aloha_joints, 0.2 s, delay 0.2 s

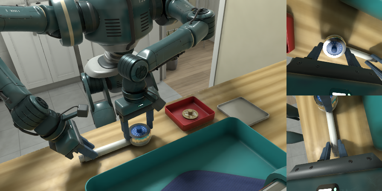R joints -56 126 25 98 147 -46 91, 443 -280 29, 0 51 -86, 100 0 0, 24. L joints 89 -10 -97 66 -89 83 -97, 445 -130 40, 1 0 -100, 12 -99 0, 72. Torso joints 315. Base. Camera 921 -331 511, -75 35 -56, 45 89 -5
[1.555, -0.181, -1.697, 1.147, -1.546, 1.451, -1.694, 0.65, -0.973, 2.191, 0.440, 1.705, 2.567, -0.811, 1.584, 0.21, 0.315, 0.000, 0.000, 0.000]

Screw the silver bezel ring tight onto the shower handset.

[1.554, -0.182, -1.695, 1.148, -1.543, 1.459, -1.952, 0.56, -0.975, 2.195, 0.441, 1.700, 2.564, -0.814, 1.578, 0.00, 0.315, 0.000, 0.000, 0.000]
